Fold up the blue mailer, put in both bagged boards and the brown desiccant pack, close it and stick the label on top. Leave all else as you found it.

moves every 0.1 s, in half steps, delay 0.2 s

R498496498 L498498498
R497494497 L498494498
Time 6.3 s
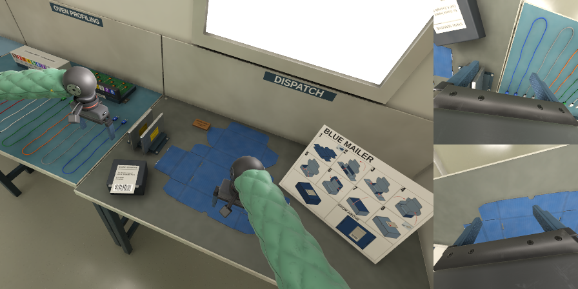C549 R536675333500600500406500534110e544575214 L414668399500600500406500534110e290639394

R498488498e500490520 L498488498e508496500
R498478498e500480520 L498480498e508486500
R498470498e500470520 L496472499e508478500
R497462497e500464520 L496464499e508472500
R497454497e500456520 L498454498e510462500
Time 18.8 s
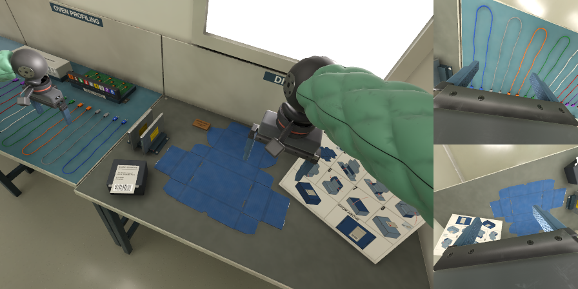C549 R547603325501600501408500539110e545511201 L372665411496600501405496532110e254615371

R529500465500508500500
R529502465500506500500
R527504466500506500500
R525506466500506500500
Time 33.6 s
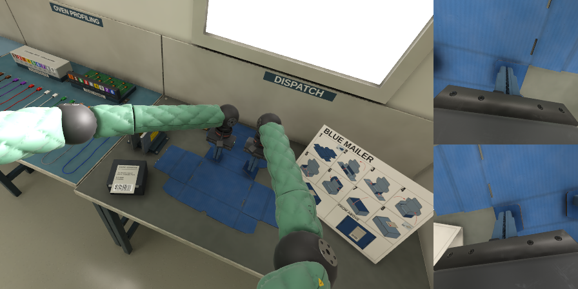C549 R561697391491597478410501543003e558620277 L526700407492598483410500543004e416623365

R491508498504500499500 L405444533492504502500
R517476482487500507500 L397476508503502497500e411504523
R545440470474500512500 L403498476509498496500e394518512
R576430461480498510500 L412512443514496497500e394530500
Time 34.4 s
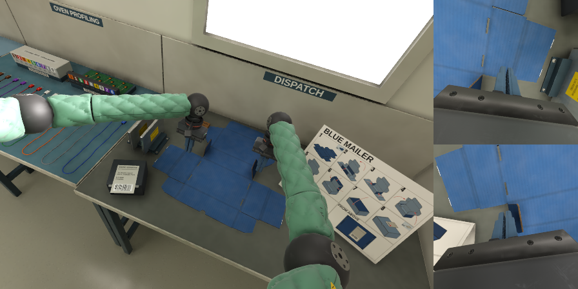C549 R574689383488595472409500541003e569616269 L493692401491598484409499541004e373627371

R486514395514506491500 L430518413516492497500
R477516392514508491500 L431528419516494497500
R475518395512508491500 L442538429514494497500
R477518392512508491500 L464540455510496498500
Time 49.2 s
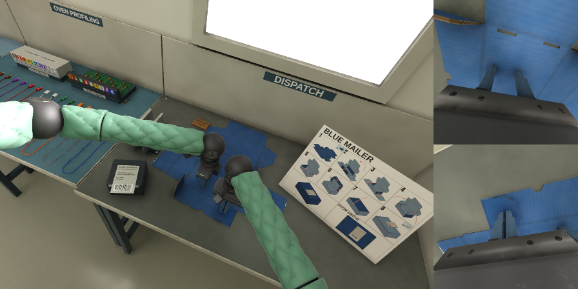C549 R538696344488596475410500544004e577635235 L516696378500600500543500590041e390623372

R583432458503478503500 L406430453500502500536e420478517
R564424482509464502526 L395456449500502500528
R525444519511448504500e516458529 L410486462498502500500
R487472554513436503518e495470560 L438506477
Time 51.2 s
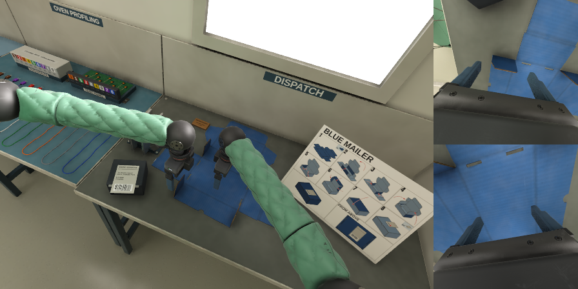C549 R532692377500600501456501410104e574621257 L491682366500600499544501590100e365618376

R502500498 L502500498
R503500497 L503500497
R503498497
hold
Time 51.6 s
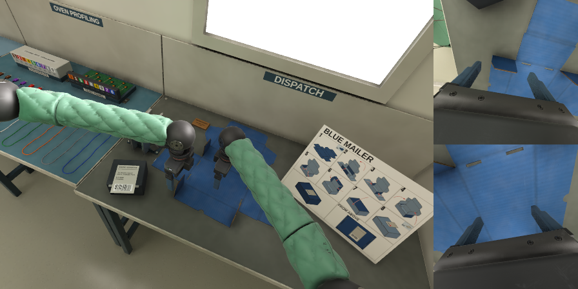C549 R532692377500600500456501410104e574621257 L491682367500600499544501590100e365618375

hold
hold
R516484472500530500484 L535496511500500500478
R533472444500560500468 L571496526500500500460
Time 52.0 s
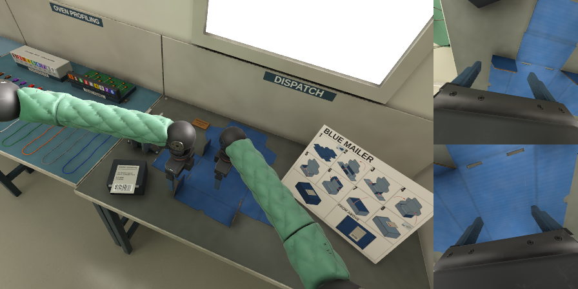C549 R532692377500600501456501410104e574621257 L491682366500600499544501590100e365618375

R548476428500572498500 L591506532502500500460
R551484424500572498462 L591522534502500500460
R549490422500572498500 L578544530
R547490424502572498484 L558562524502500500480
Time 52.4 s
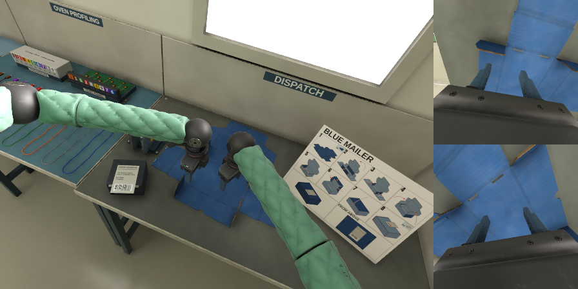C549 R541688364501600500419501441056e581624243 L508684373500600499544501590060e382619375

R546492427502572498500e521512434 L532562514
R547490424500572500484e521508434 L511552506
R547490424500572500500 L498528502
R546496427500572498485
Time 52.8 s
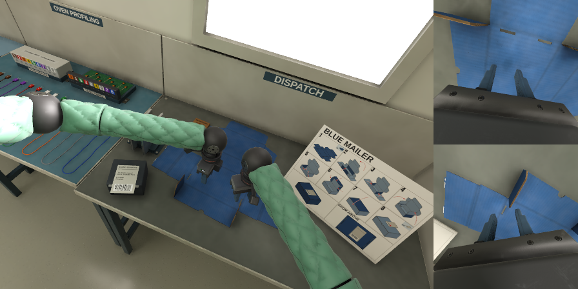C549 R552687348502600500400502491024e586626226 L517697377500600500544500590040e391624371

R548512426500574498500
R542530436500566498500
R530544457500548498500
R513548477500528498500
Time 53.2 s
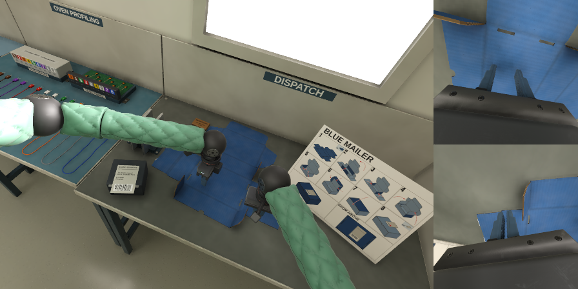C549 R563691331503600499411503546007e588629210 L517698377500600500544500590040e391624371

R502530491500512500500
R498506498500504500503
R498498500500500500503
R498496498500500500503
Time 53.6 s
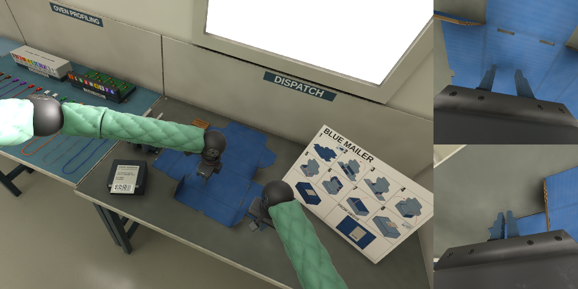C549 R564696330503600498416504554007e587632206 L517698377500600500544500590040e391624371

R498496498500500500497
hold
hold
hold
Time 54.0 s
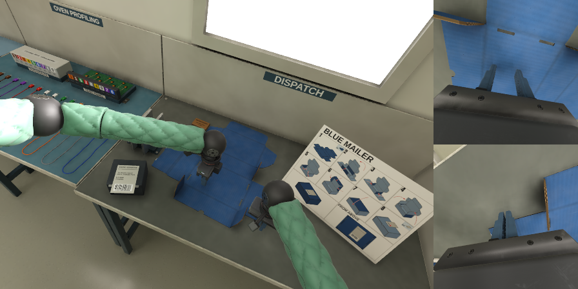C549 R564696330503600498416503554003e587632206 L517698377500600500544500590040e391624371

hold
hold
R494494499 L496496499
L494496499
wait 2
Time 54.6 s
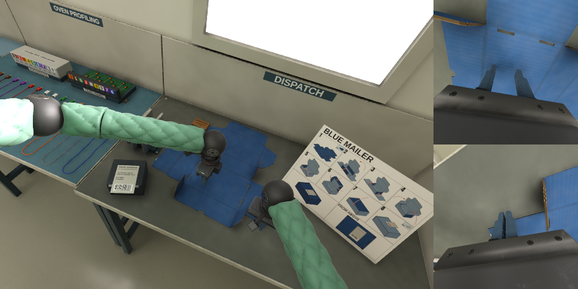C549 R564696330503600498416503554003e587632206 L517698377500600500544500590040e391624371

hold
R496514501 L500512500
R494528501 L500524498
R490522502 L500526498
R487504505 L498516498
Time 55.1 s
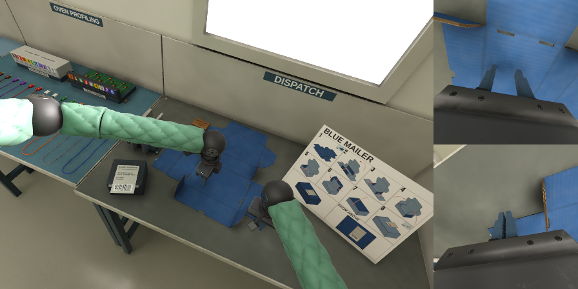C549 R564698330503600498416503554003e586633207 L517700377500600500544500590040e392626370

R481496506e495502524 L498514500
R479492509497496503500 L498518498
R478468513472480520500 L498520498
R475446518451468537500 Le513504495
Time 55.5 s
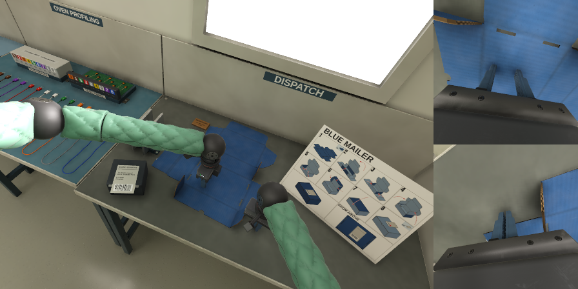C549 R560700331502600497415503553003e585634209 L517702377500600500544500590040e392626370

R465442526461478529500 L496520501
R454460524482496510500
R443480522496506499500
R438492526500510498500e483500547
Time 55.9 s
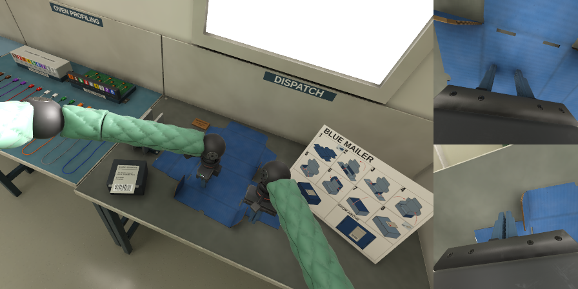C549 R555691335487595473408499540003e583631226 L517702377500600500544500590040e393625370

R436508528e487490552
R443518529e482498549
R450532525507500496500e476514532
R463538518515500493500e480520512
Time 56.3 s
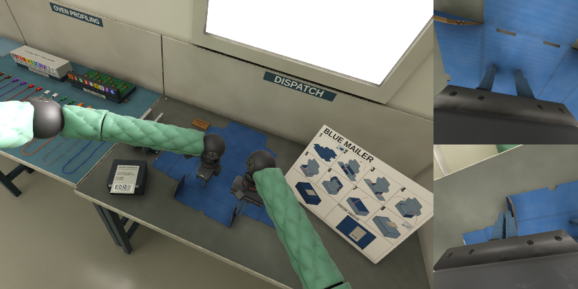C549 R542691340486595472410500544003e580631234 L517702377500600500544500590040e393625370

R468538513517500492500
R470534513515500493500
R479524509511500494500
R489518504
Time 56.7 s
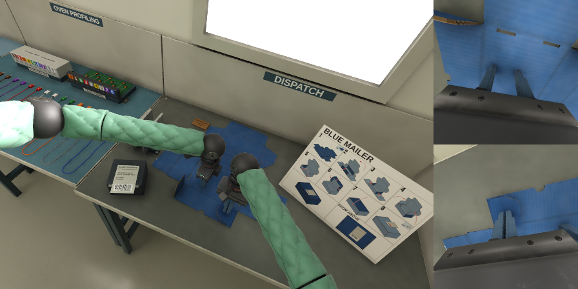C549 R534700344491598481410500544003e576635235 L517702377500600500544500590040e393625370

R491518504502500502500
R496512501499500504500 L498512498
R518478490486500509500 L498468498
R546444476474500514500 L491420494500500498521
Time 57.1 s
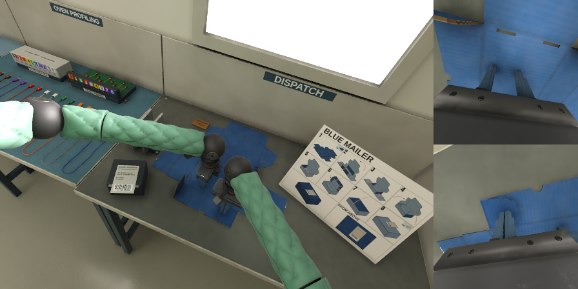C549 R534700345493599485410501544002e576635234 L517702377500600500544500590040e393625370

R578430461482498510500 L464394483500500498500
R590436450495492505509 L431404466500500500540
R583432456503480503500 L406428453500500500532e422476517
R563424480507464503527 L397454450500500500524
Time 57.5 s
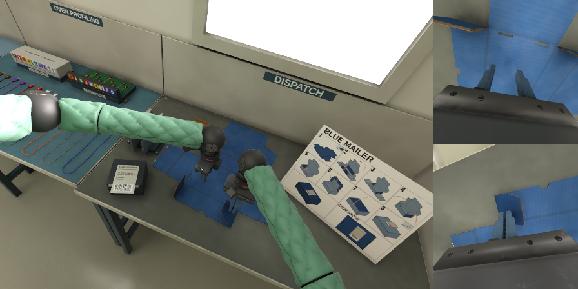C549 R546691340487595472410500543003e583629230 L512688376500600500544500590066e383620375

R523444520511448504500 L412486464
R487474554513436505517e495474560 L438508477
R463494573513430505500e482482578 L469512490
R455502577515430503517
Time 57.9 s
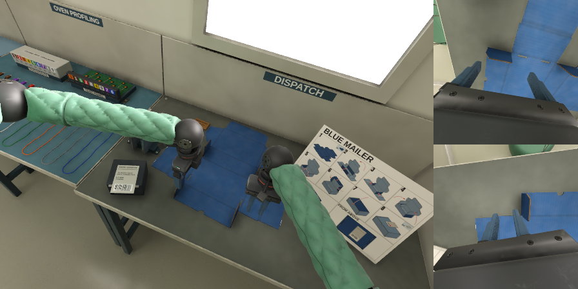C549 R554678341493597477400494507048e588621231 L493681366501600500544499590100e367618375

R447504577515428503500
R450502570515430505518
R446500573518428506500
R450506570517430504516
